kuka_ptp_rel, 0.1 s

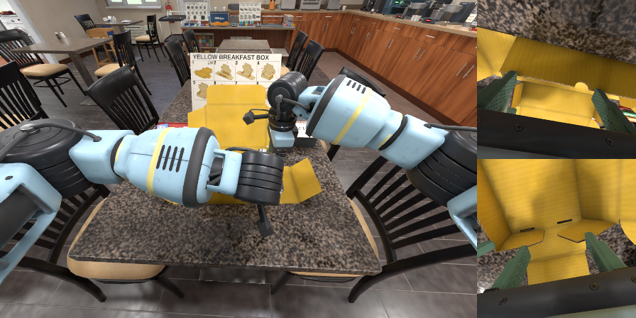R joints 118 20 -79 76 -98 97 -36, 603 -110 857, 2 -1 -100, 100 1 2, 80. L joints 122 9 -94 109 55 -92 100, 503 -30 847, 55 0 -83, 0 100 0, 110. Torso joints 317. Base. Head 0 44. Camera 221 0 1222, 72 0 -69, 0 -100 0

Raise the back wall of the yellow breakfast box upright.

R: PTP_REL {A1 -0.32, A2 0.25, A3 -0.01, A4 0.85, A5 0.23, A6 0.05, A7 0.63}
R: GRIP(80.0)
L: PTP_REL {A1 -0.01, A2 -0.01, A3 0.00, A4 -0.05, A5 0.00, A6 0.03, A7 -0.04}
